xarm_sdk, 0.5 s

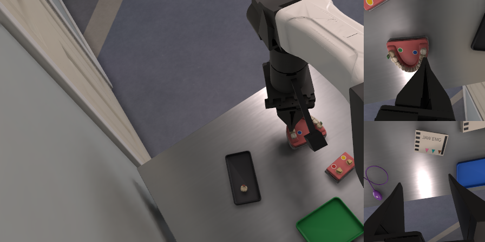R 399 -296 127, 0 0 -100, 1 100 0, 75. L 430 241 43, -1 1 -100, 47 88 0, 0. Camera 190 446 669, 51 -6 -86, -49 -84 -23
right.set_servo_cartesian([398.8, -295.8, 127.1, -180.0, 0.3, 179.6])
right.set_gripper_position(850)
left.set_servo_cartesian([429.7, 240.8, 43.2, 179.8, -0.5, 151.7])
left.set_gripper_position(0)

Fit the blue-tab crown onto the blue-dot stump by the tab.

right.set_servo_cartesian([398.8, -295.7, 127.1, -180.0, 0.3, 179.6])
left.set_servo_cartesian([431.5, 240.6, 45.7, 179.7, -0.2, 151.7])
left.set_gripper_position(227)
